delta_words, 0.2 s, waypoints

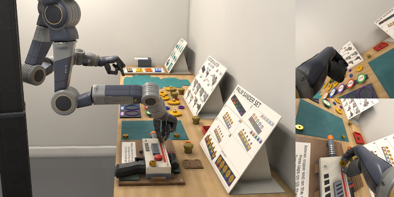R 62 553 1388, 0 100 0, 54 0 84, 14, tips 10 32 123, 24 63 125, 6 60 123, -10 40 62, -21 39 56. L -123 394 1848, 64 76 3, -76 65 -3, 0, tips 21 -44 80, 17 -48 125, 6 -44 74, -10 -40 66, -22 -39 59. Base. Camera 614, 0 27 96, 100 -1 0

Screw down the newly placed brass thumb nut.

R left 1 up 1 away 3 cw 10 close 14t507517494i499492497m500495498r500500497l500501498 L right 1 down 1 away 1 tipaway 0t500500501i500500500m500500500r500500500l500500500 B500500500
